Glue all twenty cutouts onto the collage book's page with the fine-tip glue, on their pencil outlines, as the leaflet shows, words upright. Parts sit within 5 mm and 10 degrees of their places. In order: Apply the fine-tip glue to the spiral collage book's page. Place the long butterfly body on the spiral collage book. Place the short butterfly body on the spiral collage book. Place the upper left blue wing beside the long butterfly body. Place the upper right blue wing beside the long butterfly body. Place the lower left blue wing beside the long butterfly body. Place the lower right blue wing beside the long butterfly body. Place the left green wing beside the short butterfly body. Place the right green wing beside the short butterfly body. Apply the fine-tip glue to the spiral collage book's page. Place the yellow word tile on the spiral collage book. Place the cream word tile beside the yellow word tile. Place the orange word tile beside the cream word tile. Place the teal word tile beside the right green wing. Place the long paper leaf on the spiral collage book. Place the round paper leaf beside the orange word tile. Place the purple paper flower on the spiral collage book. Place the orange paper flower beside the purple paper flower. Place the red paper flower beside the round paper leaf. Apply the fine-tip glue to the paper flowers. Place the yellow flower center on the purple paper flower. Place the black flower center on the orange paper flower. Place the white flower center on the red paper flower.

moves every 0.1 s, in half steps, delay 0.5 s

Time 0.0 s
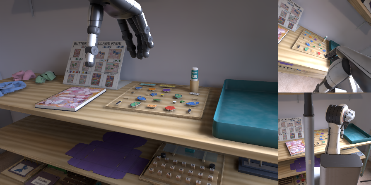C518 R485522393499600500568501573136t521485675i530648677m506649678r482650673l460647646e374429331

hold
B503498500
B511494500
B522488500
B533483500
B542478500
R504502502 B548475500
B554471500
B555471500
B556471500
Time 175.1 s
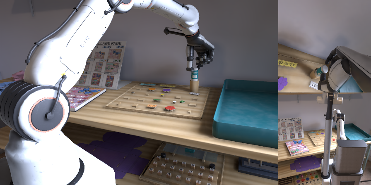C518 R572561509500600500568500573024t523535654i524598656m509562605r486557594l469556583e485481403

R424544550501476503500
R432556543499478502500t500501500
R442572537502480501500t500499500i500498499
R456578527502486501500i500499500
R474572515502492501500t499500500i500499500
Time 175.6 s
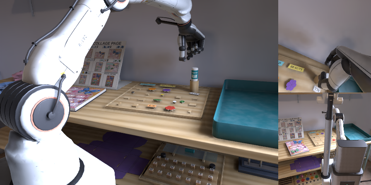C518 R559550517500600500557500582016t524540654i525594657m509562605r486557594l469555585e482480404

R486560509504496502500t500504499i500496499m500500498r500500498l501501498
R495538502t500502500i500501500m500500501r499500500l501500500
R499522497502500501500i500501500m500500501r500500501
R499508497r500500501
hold
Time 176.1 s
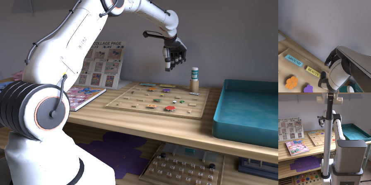C518 R542567529500600499540501592015t524540654i525591656m509562605r486557594l469555585e479483410

hold
hold
hold
hold
R502496496
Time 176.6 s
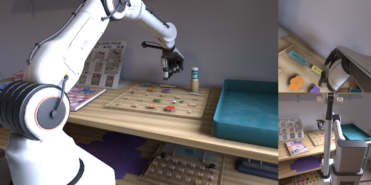C518 R540577530499600500538500592013t524542654i525591656m509562605r486557594l470555585e480486412

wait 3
R496512498
R494528499
R494540499
R496536498501500498500
R499530497
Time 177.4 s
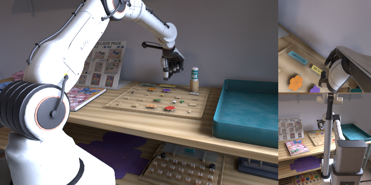C518 R540577530499600500538500592013t524542654i525591656m509562605r486557594l470555585e480485412

R499516497
R501504498
hold
hold
R499498497t500503500i500497500
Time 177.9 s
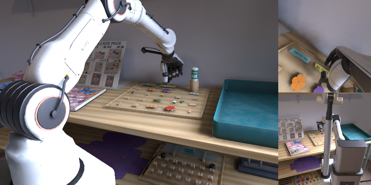C518 R539585530500600500538500592013t524542654i525591656m509562605r486557594l470555585e480487414

Rt500505500i500495500
hold
Rt500503500i500495500
Ri500495500
Rt500497500i500499500
Rt501500499i501498498m500500499r500500499l500500499
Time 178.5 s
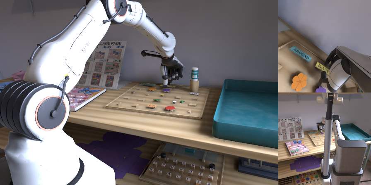C518 R539587530500600500538500592012t524543654i525591656m509562605r486557594l470555585e480488414

Rt501503498i501497497m500499495r500500496l501500496
Rt501505499i501495498r500500496
Rt500505499m500500495r500500496l501501496
Rm500500495r500500496l501501496
Rr500500496
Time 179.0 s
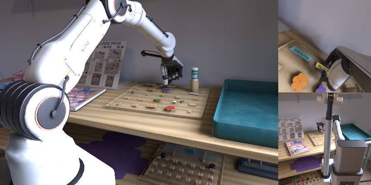C518 R539587530500600500538500592006t524546655i525585657m509562605r486557594l470555585e480488414

Rm500500496r500501496l500501497
R499496497m500500496r500501496l500501497
R499484497
R495470497m500500496r499501496l500501497
R472464494
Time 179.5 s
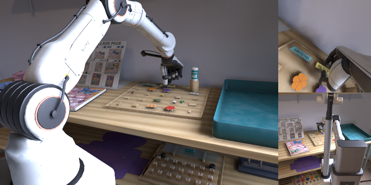C518 R539587530500600500538500592006t525546655i526585656m509561599r486557588l470556579e480488414

R443470488m500501497r499502498l500501498
R415474484498498499500
R398478482m500502498r500502499l500501499
R393486479497496501500
R391488478499496502500r500502498
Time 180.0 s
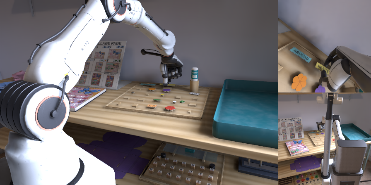C518 R539584530500600500538500592006t524546655i526585657m509561593r486557583l470557575e479486413

R389490479
R390492480499496502500
R392494481
R390496480
R390496480497496501500
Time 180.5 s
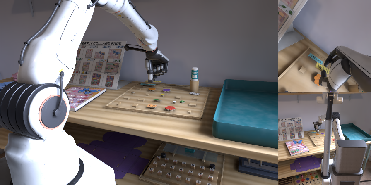C518 R516578526501600500537500593007t524546655i526585657m509563589r486560580l469559573e468475406

R390498480
R389498479499496502500
R391498478
R389500479
R390502480499496502500
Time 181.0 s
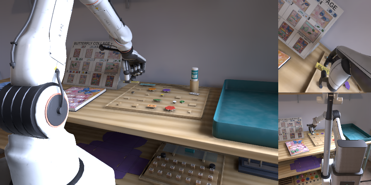C518 R486577521501600501535499594007t524546655i526585657m509563589r486561579l469559572e455466398

R390502480
R389504479498496504500
R391506478
R391510478497498501500
R390510480499496502500
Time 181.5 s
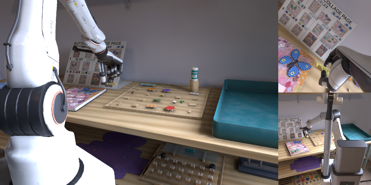C518 R456577516501600501533499594007t524546655i526585657m509563589r486561579l469559572e445462392

R398514482499496502500
R416518483
R437520487499498502500
R466518491
R488516496
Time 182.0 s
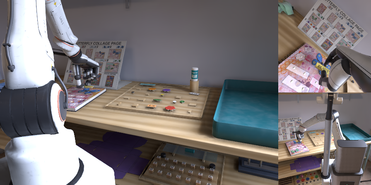C518 R426578511501600500530500595007t524546655i526585657m509563589r486561579l469559572e437462390

hold
hold
hold
hold
R501500498
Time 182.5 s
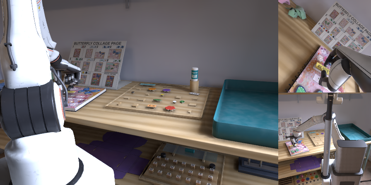C518 R405583507501600500528500596007t524546655i526585657m509563589r486561579l469559572e430463392

R501504498500502500500
R502508501502504501500
R500508500
R501506498
R501506498
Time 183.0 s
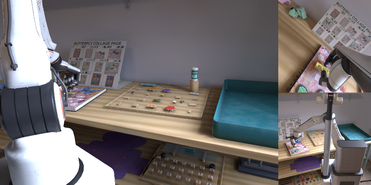C518 R405584507500600500528500596007t524546655i526585657m509563589r486561579l469559572e430464392

R501506498
R501504498
R501498498
hold
hold
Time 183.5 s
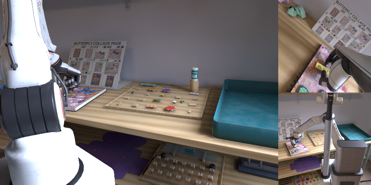C518 R405587508500600500530500595007t524546655i526585657m509563589r486561579l469559572e430464393

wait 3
Rt500503498i500498499
Rt500501500i500499500
Rt500499500i500501500
Rt500498500i500502500
Rt500497500i500503500
Rt500499500m500499505r500499502l500499502
Ri499502500m500499508r500497509l500499505
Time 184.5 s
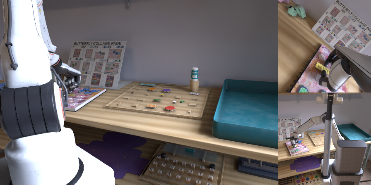C518 R405587508500600500530500595007t524546655i525585657m509563589r486561579l469559572e430464394

Rt500501500m500501510r500499507l500498505
Rm500500509r500499504l501498508
Rm500500503r500500503l501499504
Rm500500503l501500504
Rm500500503r500500503l501500502
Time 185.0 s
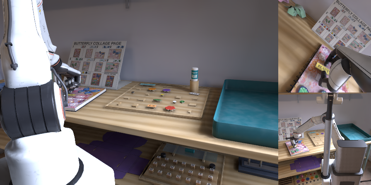C518 R405587508500600500530500595011t524543655i525588657m509563592r486560581l468559573e430464394

Rr500500503
R504490497r500500503l501499501
R511476497500502500500m499499501r500499502l500499501
R530468495500510500500t500495500i499505500m499499501r500499502l500499501
R562470495500522500500t499490500i499510500m500500501r500499502l500500501
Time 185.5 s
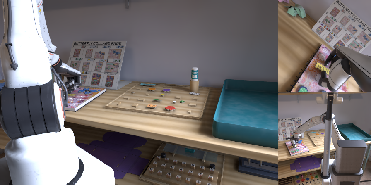C518 R405587508500600500530500595010t524544655i525589657m509563601r486558589l469557582e430464394

R592476493500530500500t498487503i498513503m500500501
R604482492498532499500
R608486492498534499500
R609490490498536499500
R609492490501536498500
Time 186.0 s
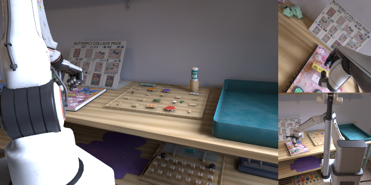C518 R410582507500600501535500594013t524542655i524591657m509562604r486557593l469555584e431463391

R609492490501536498500
R608492492499534497500
R608494492499534497500
R609496490499536497500
R609494490499536497500
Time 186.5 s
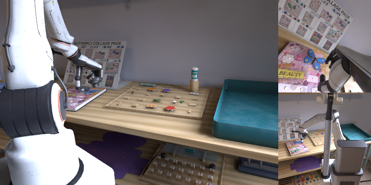C518 R438578505499600500563501578030t522530658i523603660m509562605r486557594l469556584e437461388

R608496492499536497500
R608496492499536497500
R611498491499536497500
R608498492499534497500
R608498492499534497500
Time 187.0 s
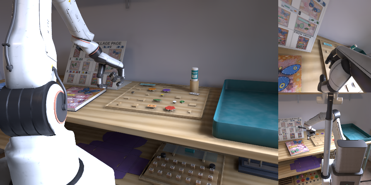C518 R468577503499600500585501553030t522530658i523603660m509562605r486557594l469556584e443461390

R608498489499536497500
R607498491499536497500
R608498492500534496500
R611500491500534496500
R609500490501536498500
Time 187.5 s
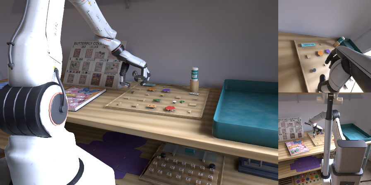C518 R498576501499600500598502522030t522530658i523603660m509562605r486557594l469556584e450465397

R608500489501536498500
R609502490499534497500
R607502491499534497500
R607504491501534498500
R598504491501532498500
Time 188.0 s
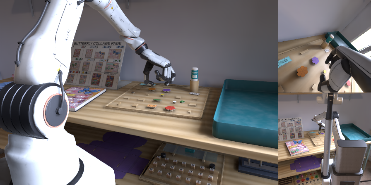C518 R528576499499600500599501489030t522530658i523603660m509562605r486557594l469556584e461472406

R580506491499526497500
R556504493499516497500
R533504497501510498500
R517502498
hold
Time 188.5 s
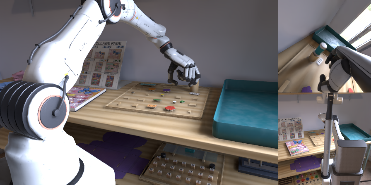C518 R557577497499600500590501457030t522530658i523603660m509562605r486557594l469556584e476488417

hold
hold
R500502500
R502506501
R503508499
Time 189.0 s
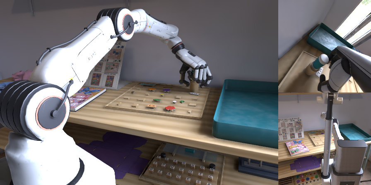C518 R568579496499600500584500446030t522530658i523603660m509562605r486557594l469556584e484501422

R503508499
R502508501
R502508501
R501508498500502500500
R501508498
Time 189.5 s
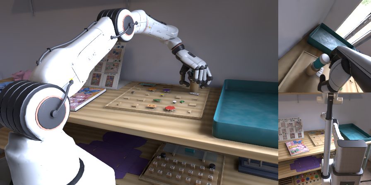C518 R568580497500600500584500446030t522530658i523603660m509562605r486557594l469556584e484502422

R501510498
R501510498
R499510497
R499510497
R499510497
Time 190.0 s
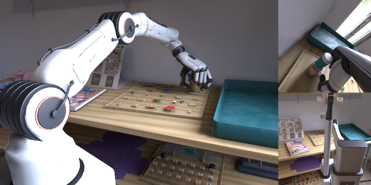C518 R569583497500600500584500445030t522530658i523603660m509562605r486557594l469556584e485504423

R501508498
R501508498
R499508497
R499506497
R499498497
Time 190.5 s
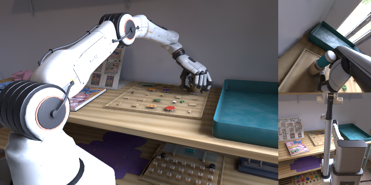C518 R569586497500600500584500445030t522530658i523603660m509562605r486557594l469556584e485505424

hold
hold
hold
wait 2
R499496497
R497484496
